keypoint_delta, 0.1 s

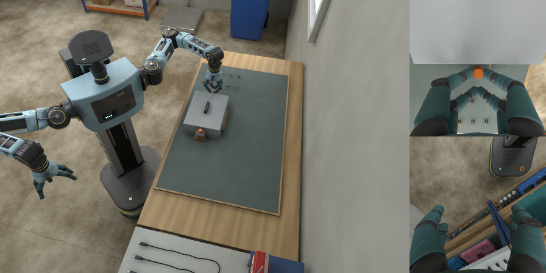R -582 991 515, 0 100 0, 78 0 63, 112, tips 19 -66 131, 19 66 131, -19 66 131, -19 -66 131. L 56 1056 1133, 0 100 0, -97 0 24, 13, tips 18 15 130, 19 -14 131, -19 -5 130, -19 5 130. Base. Camera 1135, 1 80 61, 100 -1 0

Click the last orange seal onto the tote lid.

R500500500 L500498500512500496488500502t500498500i500504499m500504499r500497498 B500500500
